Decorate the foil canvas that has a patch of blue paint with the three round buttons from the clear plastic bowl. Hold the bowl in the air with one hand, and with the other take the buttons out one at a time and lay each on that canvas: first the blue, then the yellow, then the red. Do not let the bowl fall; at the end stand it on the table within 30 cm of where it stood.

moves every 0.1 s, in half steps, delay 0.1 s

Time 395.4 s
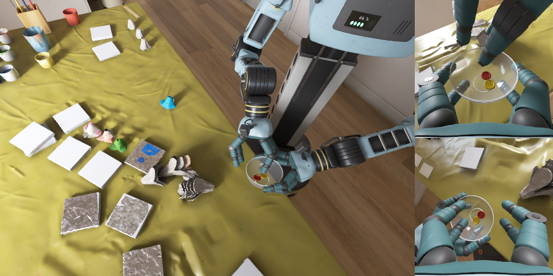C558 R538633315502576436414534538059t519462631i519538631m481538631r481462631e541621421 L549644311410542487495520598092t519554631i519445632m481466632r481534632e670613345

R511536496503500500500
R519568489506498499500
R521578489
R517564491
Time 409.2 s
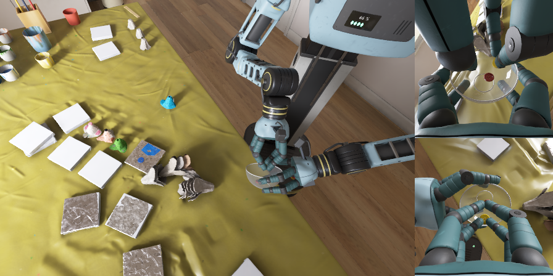C558 R548633317499581441400502505000t519495631i519508630m481511632r481491632e536620418 L549643308410542492523564573092t518555632i519446632m481466632r481534632e670599330

hold
hold
R472486519500506500500
R441476533500512500500
R404478542499520502500
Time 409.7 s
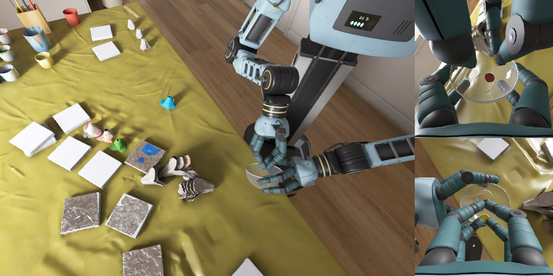C558 R547632318499581442400503506000t519495631i519508630m481511632r481491632e535619419 L549643308410542492523564573092t518555632i519446632m481466632r481534632e670599330

R381490539500526503500e472482542
R364502533500528503500
R357508530500528503500
R355510529500526503500 L500500503503498505500
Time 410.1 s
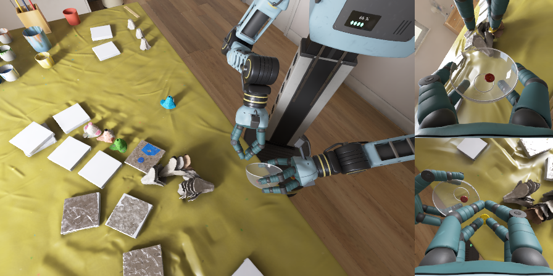C558 R528631323491581442402502518000t519495631i519508630m481511632r481491632e531616426 L549643308410542492523564573092t518555632i519446632m481466632r481534632e670599330

R355510529500526503500 L502502504510494510500
R356510532500526503500t500501499 L501502506515492517500
R357510530500526503500e477486510 L501502506516492518500
R357512530500526503500 L502502504517492521500t501490501i499515502m499514497r499485497
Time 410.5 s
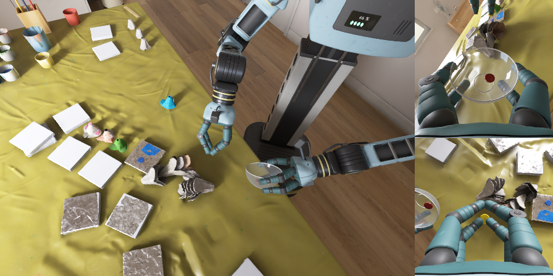C558 R505633328483581444405502531000t519495631i519508630m481511632r481491632e528614429 L548643309408538491518561577092t518555632i519446632m481466632r481534632e670599329

R355512529500524503500t500502499 L502502504518490519500e490474480
R355514529500526503500i500497499 L502502504518490519500
R355514529500526503500 L502502504518492519500
R357520530500528503500 L501500506516492518500e490502503
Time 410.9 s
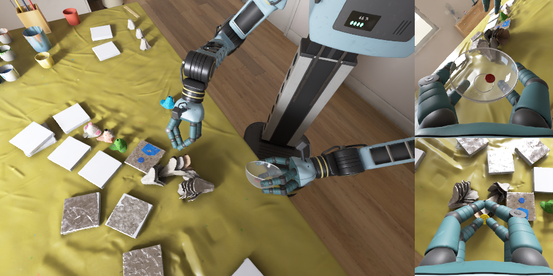C558 R482635332475581447410501543000t519495630i519508630m481511632r481491632e524612428 L548644309405529490508555583092t519554632i519445632m481466632r481534632e669595327

R361530528500526503500 L501500506516492518500
R375554526500522503500
R395576524500516503500
R423580521 L502500504502498504500
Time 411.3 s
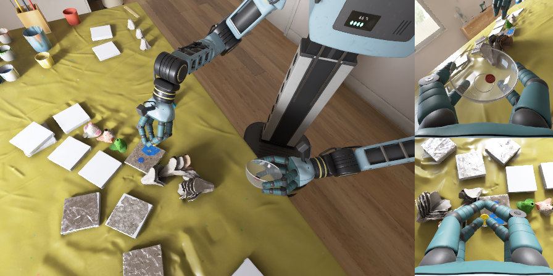C558 R461641336469581451416501555000t519495630i519508630m481511632r481491632e521611424 L548644310403522488500549587092t519554632i519445632m481466632r481534632e668596327

R448572515500508503500e493498487
R470550509
R485532506
hold
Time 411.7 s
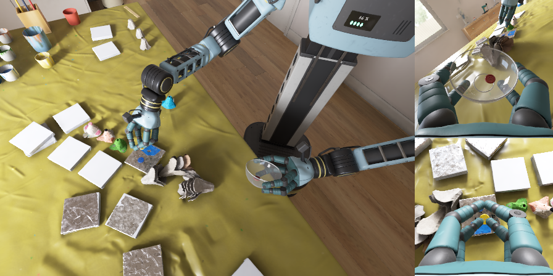C558 R452652338466581452419500558000t519495630i519508630m481511632r481491632e520611423 L548644310403521487499548588092t519554632i519445632m481466632r481534632e668596328

hold
hold
hold
R502510501
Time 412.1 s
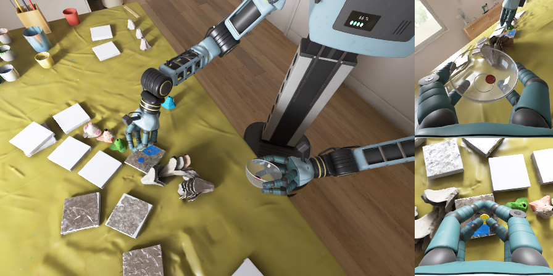C558 R452653338466581452419500558000t519495630i519508630m481511632r481491632e520611423 L548644310403521487499548588092t519554632i519445632m481466632r481534632e668596328

R502522501
R500530500
R500530500t500503499
R502522501
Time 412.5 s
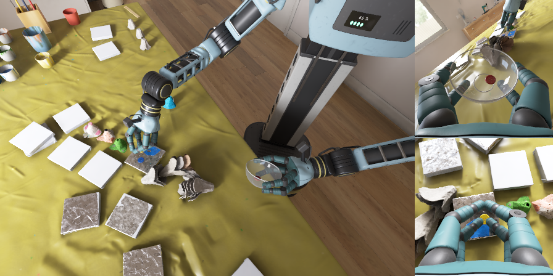C558 R451657338466581452419500558000t519495630i519508630m481511632r481491632e521611422 L548644310403521487499548588092t519554632i519445632m481466632r481534632e668596328

R502516501
hold
hold
Rt500502499
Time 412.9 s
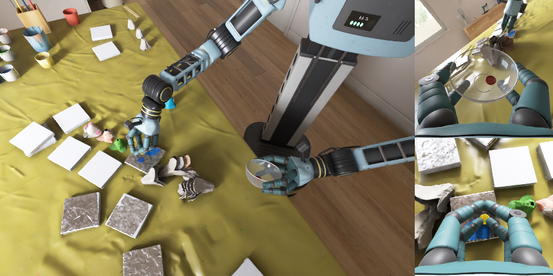C558 R451659338466581452419500558000t519495630i519508630m481511632r481491632e521612422 L548644310403521487499548588092t519554632i519445632m481466632r481534632e668596328

hold
hold
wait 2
Rt500499500i500499499m500495498r500504498 L502498504511496493500
R502496501t500487502i500511501m500506500r500492500 L500496510523492487500
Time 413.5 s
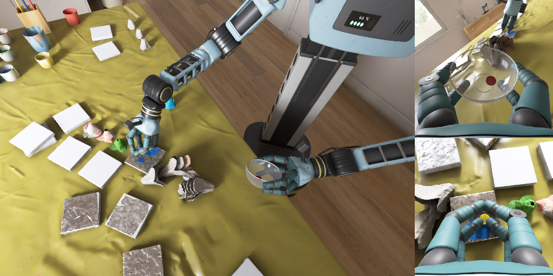C558 R451659338466581452419500558000t519495630i519508630m481511632r481491632e521612422 L548644310403521487499548588092t519554632i519445632m481466632r481534632e668597328

R502494501t500476502i500525501m500521500r500477500 L501494511532490482500
R503488502t500473501i500529501m500527500r500471500 L508498509536488480500
R503476502t500478499 L516500502536486477500e499580598
R506460502 L520502498534484476500
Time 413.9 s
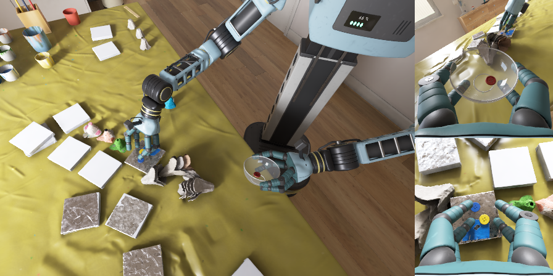C558 R451658338466581452419500558050t519467632i519533632m481533632r481467632e521611422 L547644312407533488498531595092t519554632i519445632m481466632r481534632e671610342

R515428497498504499500 L515502497526486483500
R532398492498508499500
R557386489498510496500
R584392484498512496500
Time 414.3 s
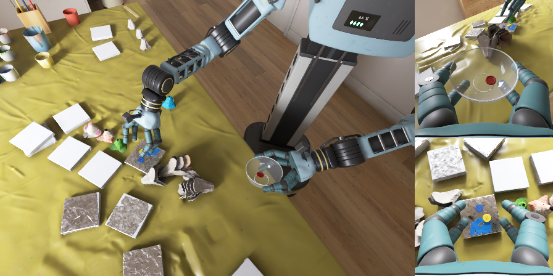C558 R455645337465581453420501561060t519462631i519538631m481538631r481462631e521611423 L549644311410542487495520598092t519554632i519445632m481466632r481534632e670614347

R609414481497514495500e522514504 L502498501
R627436478497518495500
R640454477496520492500
R647466475496520492500
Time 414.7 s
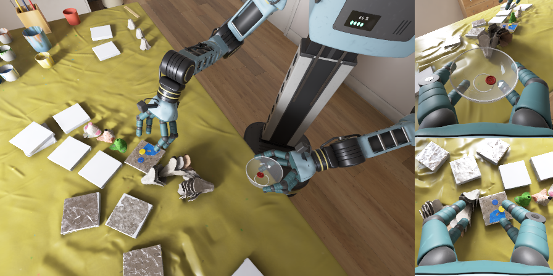C558 R472634334463581455426504567060t519462631i519538631m481538631r481462631e525614424 L549644311410542486495520598092t519554632i519445632m481466632r481534632e670614347

R649472475496518492500e546528480
R648474474496518492500e544524476
R648474474496518492500e543522471
R648474474495518493500e547522463
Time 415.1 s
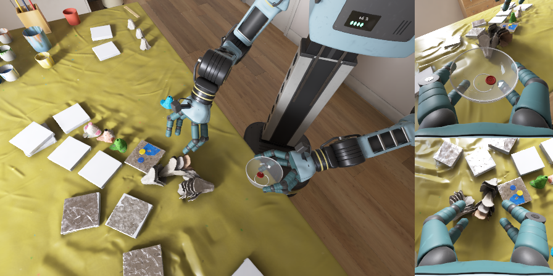C558 R495630330461582457433508574060t519462631i519538631m481538631r481462631e532618421 L549644311410542486495520598092t519554632i519445632m481466632r481534632e670614347

R649476475495516493500e550522455
R651476473496516492500e552522447
R651476473496518492500e557518440
R649480472496520492500
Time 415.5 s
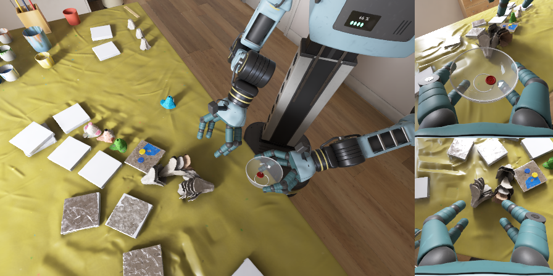C558 R517626326460582459441511580060t519462631i519538631m481538631r481462631e540621414 L549644311410542486495520598092t519554632i519445632m481466632r481534632e669614347

R642496471498518493500e592516445
R628512473497512495500e612514461
R591526478e598510483 Lt499490502i501516502m501514498r501486498
R555534485e561504500
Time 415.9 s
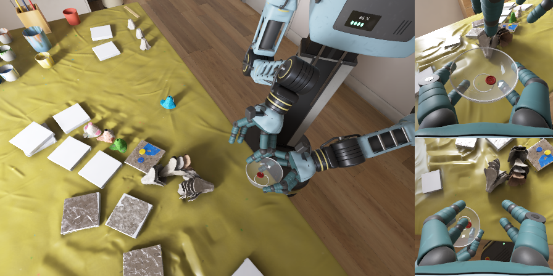C558 R537627322459583461448514584060t519462631i519538631m481538631r481462631e555624407 L549644311410542486495520598092t519554632i519445632m481466632r481534632e670614347

R525530491
R508520496
hold
hold
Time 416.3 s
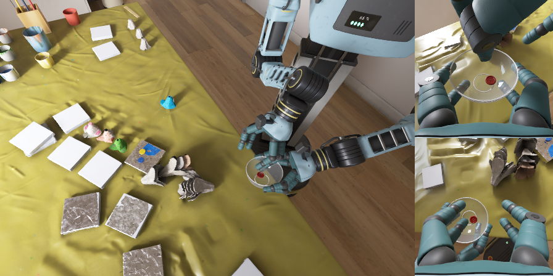C558 R540631321460583461448515584060t519462631i519538631m481538631r481462631e558624408 L549644311410542486495520598092t519554632i519445632m481466632r481534632e670614347

R502500501
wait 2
R503538492
R505574487500498500500
R507584485
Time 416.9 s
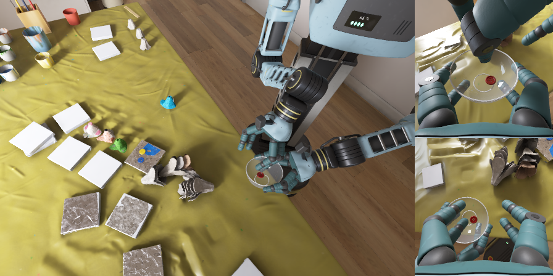C558 R540635319460583461448514584060t519462631i519538631m481538631r481462631e559624409 L549644311410542486495520598092t519554632i519445632m481466632r481534632e670614347

R504568488
R505542494
R502524497e495500503
R503512500e493500499
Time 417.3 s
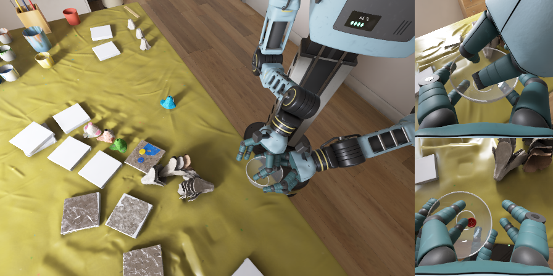C558 R541644318460583461447514584060t519462631i519538631m481538631r481462631e559624412 L549644311410542486495520598092t519554632i519445632m481466632r481534632e670614347

hold
hold
hold
R499504504
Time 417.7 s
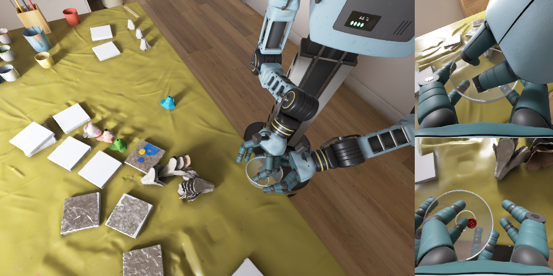C558 R541645318460583460448515584060t519462631i519538631m481538631r481463631e558624412 L549645311410542486495520598092t518554632i519446632m481466632r481534632e670614347

R497506508r500499500
R496506512
R497506513
R499504512
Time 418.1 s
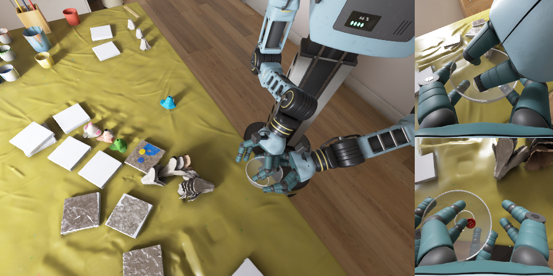C558 R540645319461583460447516584060t519462631i519538631m481538631r481460631e558624413 L549645311410542486495520598092t518554632i519446632m481466632r481534632e669614347

R499502507
R501496506r500504500
R501494506502500501500r500505500
R501492506496500499500 L500496500493502499500
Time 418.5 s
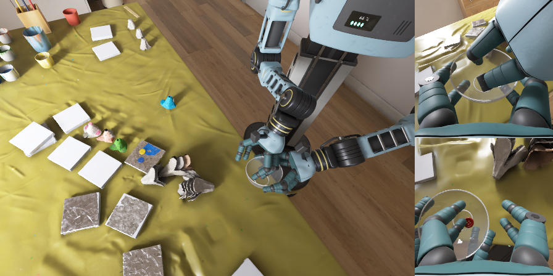C558 R540645319461583460448516584060t519462631i519538631m481538631r481459631e558624414 L549644311410542486495520598092t518554632i519446632m481466632r481534632e669614347

R499492507488502499500r500505501 L503496500487504497500
R499494507480504497500 L502496497477504494500
R501496508472506493500r500505500 L504498495471506492500
R503500510466506491500r500506500e519492560 L504496495466506491500
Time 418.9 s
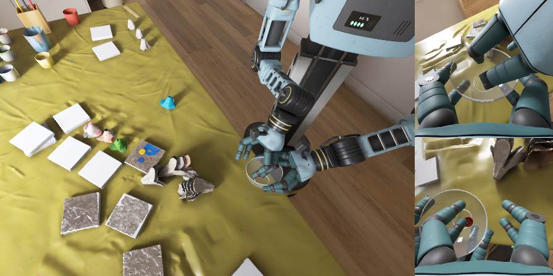C558 R540644320462579452450526583060t519462631i519538631m481538631r481459631e559624418 L549644311411542484498532595092t518554632i519446632m481466632r481534632e670614347

R503504512463506492500r500507500e537488570 L504496495462506490500
R503508515463506492500r500507500e550484572 L504494495462506490500
R502512517465506493500r500508500e558480568 L504494495463506492500
R502510517472506493500r500508499e552480554 L502494497472504493500
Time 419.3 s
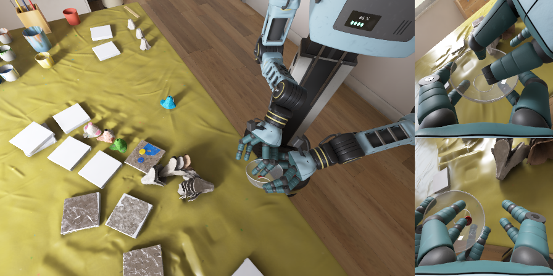C558 R540645321464571440454542578060t519462631i519538631m481538631r481459631e565622429 L549644310412543479502548588092t518555632i519446632m481466632r481534632e670614347

R499508517482504496500r500509499e543484539 L502494497482504496500
R499498517490502500500e534488524 L501496498491502498500
R498488519r500509499e530490516
R497468520r500505500
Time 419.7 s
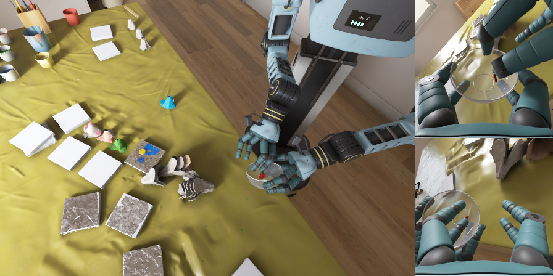C558 R540644324464567435456549575060t519462631i519538631m481538631r481467630e571620434 L549643309413543477505555584092t518555632i519446632m481466632r481534632e670614347

R497452520r500497501
R496456518r500495501
R497468510
Rr500497500
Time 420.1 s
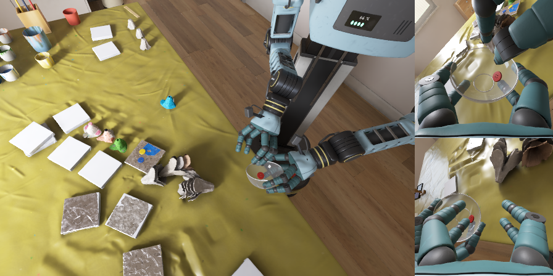C558 R540639326464567435456549575060t519462631i519538631m481538631r481464631e573619435 L550643309413543477505555584092t518555632i519446632m481466632r481534632e670614347

hold
hold
hold
R506494499505486507500t500506500i500494500m500494500r500506500 L500498503497504500500
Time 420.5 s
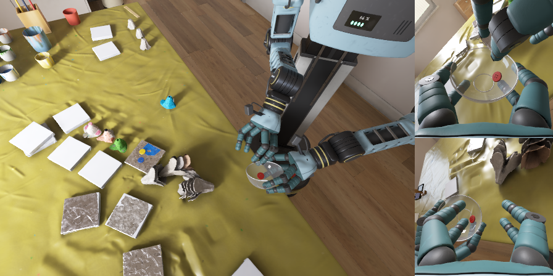C558 R539638326464567435456549575060t519462631i519538631m481538631r481462631e573619435 L550643309413543477505555584092t518555632i519446632m481466632r481534632e670614347

R508492496509472512500t500512500i500488500m500488500r500512500 L499498502496506499500
R512488491515460517500t500512500i500488500m500488500r500512500 L500498500494510501500
R510488490516456518500t500512500i500488500m500488500r500512500e428510492 L500498500494510501500
R511488489515454520500t500512500i500487500m500487500r500513500e425510489 L500498500494510501500
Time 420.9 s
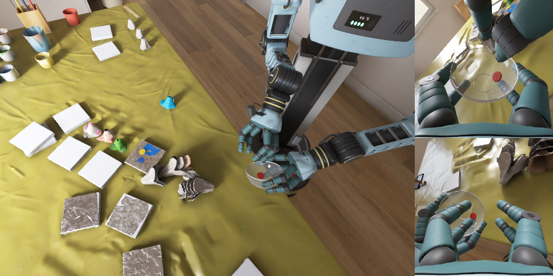C558 R541636325471569433438539568033t519476631i519525632m481525632r481475631e566620435 L549643309412542480509557582092t518555632i519446632m481466632r481534632e670612344

R513488490515452520500t500512500i500487500m500487500r500513500e424506486 L500498500496510499500
R513488490515452520500t500503499i500494499m500494499r500505499e428506482 L500498500494512498500
R513490487515452520500t500507498i500489497m500489497r500510497e430504476 L500498500494512498500
R512492484515452520500t500502499i500497499m500497499r500503499e431502471 L501496498493512499500
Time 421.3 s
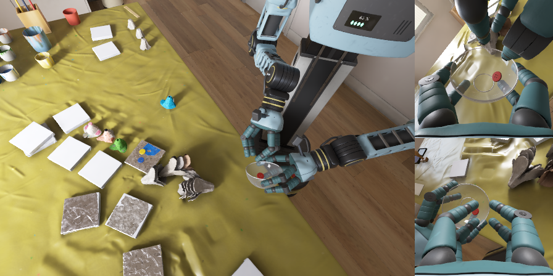C558 R543635323479571433421528554015t519484630i519515631m481515631r481485631e555621432 L549643309411543483513559580092t518555632i519446632m481466632r481534632e671609340

R514496483516454518500t500506499i500493498m500493498r500507498e435500467 L501496498494512501500
R514498483516454518500t500500501i500501501m500501501r500499501 L500498500494512501500
R513500480516454518500t500501500i500498500m500498500r500502500 L500496500494510501500
R514502478515452520500t500498501i500503501m500503501r500497501 L500498500493510499500
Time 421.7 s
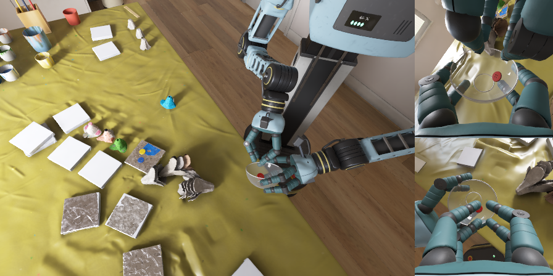C558 R545635320488575435408516535008t519487630i519512630m481512630r481488630e545621427 L549643309410542487518562577092t518555632i519446632m481466632r481534632e671606336

R514502478515452520500t500499501i500502501m500502501r500498501 L500498500493510499500
R513502477515452520500i500502501m500502501r500498501 L500498500493512499500
R512500479515456517500 L501496498494510501500
R510500485510466513500 L503496500496508499500
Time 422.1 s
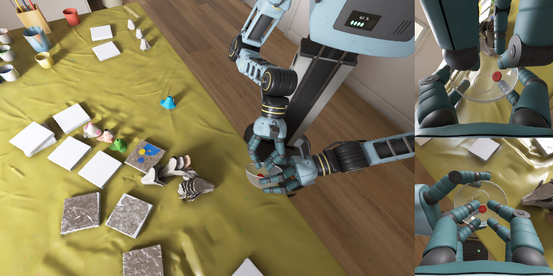C558 R547635316496580439401503511011t519486631i519513631m481514631r481487631e537620420 L549643309410542491522564573092t518555632i519446632m481466632r481534632e671601332

hold
R504498498
hold
L500498503
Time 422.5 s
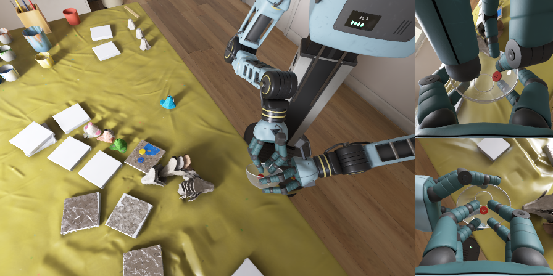C558 R548636315499581441400500502011t519486631i519514631m481514631r481486631e535619417 L549643308410542492524565572092t518555632i519446632m481466632r481534632e671600331

hold
hold
hold
R504518488501492506500
R504534475501486511500
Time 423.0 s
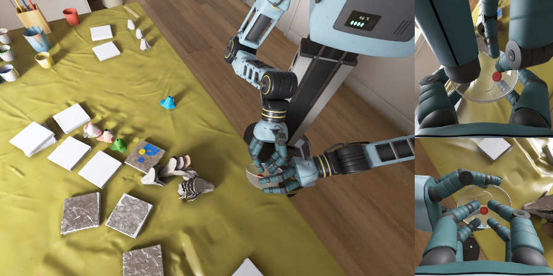C558 R548636315499581441400500502011t519486631i519514631m481514631r481486631e535619417 L549643308410542492524565572092t518555632i519446632m481466632r481534632e670600330

R503542470
R501536473499492507500
R502526481e496500489
R501516488 Le499494494
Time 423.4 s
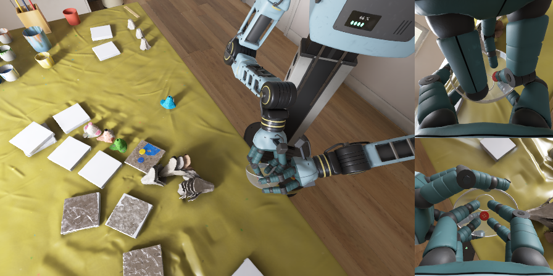C558 R548642311499581442400495496011t519486631i519514631m481514631r481486631e535619414 L549643308410542492524565572092t518555632i519446632m481466632r481534632e670600330

hold
hold
hold
Rt500499500
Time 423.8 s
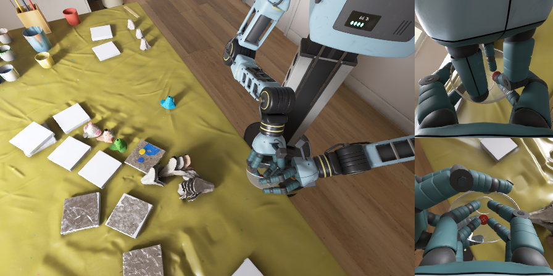C558 R548643309499581441400495495010t519487631i519513631m481514631r481487631e534619414 L549643308410542492524565572092t518555632i519446632m481466632r481534632e671599330

hold
hold
Rt500505500i500495500m500495500r500504500
hold
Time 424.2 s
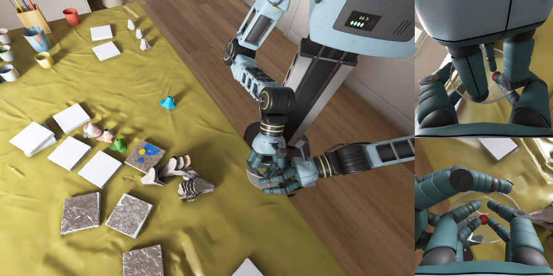C558 R548643309499581441400495495009t519488631i519513631m481514631r481487631e534619414 L549643308410542492524565572092t518554632i519446632m481466632r481534632e671599330

Ri500495500m500495500r500504500
Rt500505500i500495500r500504500
Rt500502500i500497500m500498499r500500501
R502502501t500502499i500495498m500493497r500505498
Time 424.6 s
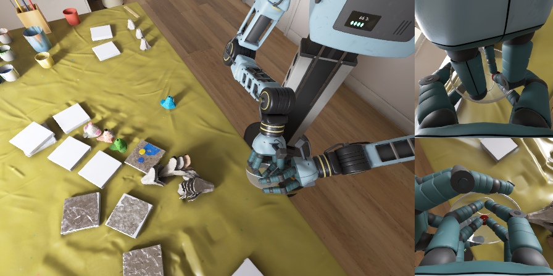C558 R548643309499581441400495495000t519494631i519508631m481511632r481491631e534619414 L549643308410542492524565572092t518555632i519446632m481466632r481534632e670599330

Rt500505497i500491495m500488495r500509496
Rm500488495
Rr500509496
Rt500502499i500496498m500491496r500506497
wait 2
R502496507i500495497m500491496r500507497
R503488512
